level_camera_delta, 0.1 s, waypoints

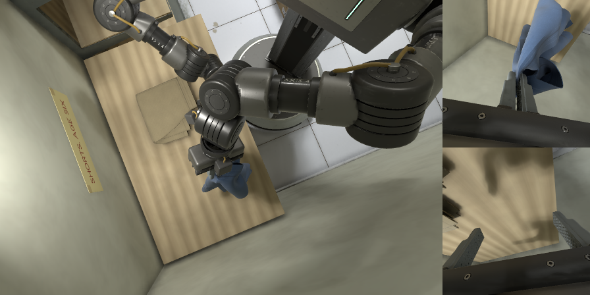R 0 1135 195, 12 86 -49, 98 -2 21, 110. L -17 779 -6, -8 90 -44, 90 25 36, 4. Base. Camera 1226, 0 100 7, 100 0 0

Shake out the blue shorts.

R510496502500501501500 L486518486500500502496 B500500500
